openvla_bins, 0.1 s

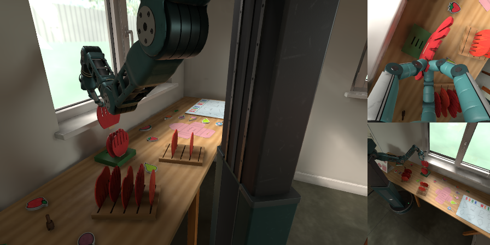R -374 -88 947, 16 76 63, 92 12 -38, 0, tips 0 -11 152, 6 3 150, -6 3 150. Base. Camera 1353, 1 -92 -38

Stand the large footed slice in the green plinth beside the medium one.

128 133 130 132 127 129 18 128 128 128 128 128 128 128 128 128 128 128 128
